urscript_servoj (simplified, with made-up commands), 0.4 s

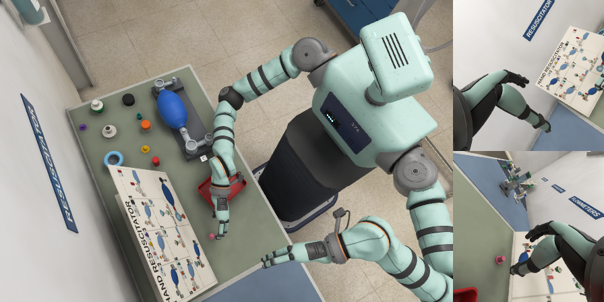R joints 53 25 -40 92 62 -54 -2, 569 34 87, 39 21 -90, 34 87 35, 62, tips 13 1 105, 20 74 106, 5 78 105. L joints 73 81 -32 123 89 -80 61, 519 215 365, 42 -2 -91, -83 39 -39, 81, tips 13 10 103, 20 -89 104, 6 -89 105. Torso joints 238. Base. Camera 719 159 1156, -27 -28 -92, -84 54 8
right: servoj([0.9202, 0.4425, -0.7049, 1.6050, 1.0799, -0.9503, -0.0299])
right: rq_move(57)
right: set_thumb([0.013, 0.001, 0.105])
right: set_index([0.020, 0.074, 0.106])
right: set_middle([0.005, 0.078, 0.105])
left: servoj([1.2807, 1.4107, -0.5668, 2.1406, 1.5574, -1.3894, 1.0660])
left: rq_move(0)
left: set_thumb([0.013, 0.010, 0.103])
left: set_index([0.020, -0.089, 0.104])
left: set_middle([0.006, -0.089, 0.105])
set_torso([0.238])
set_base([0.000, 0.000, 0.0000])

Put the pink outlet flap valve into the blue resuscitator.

right: servoj([0.8542, 0.3758, -0.6525, 1.6310, 0.8787, -0.9720, 0.1731])
right: rq_move(166)
right: set_thumb([0.013, 0.019, 0.105])
right: set_index([0.020, 0.057, 0.106])
right: set_middle([0.005, 0.058, 0.105])
left: servoj([1.2807, 1.4102, -0.5669, 2.1404, 1.5565, -1.3893, 1.0661])
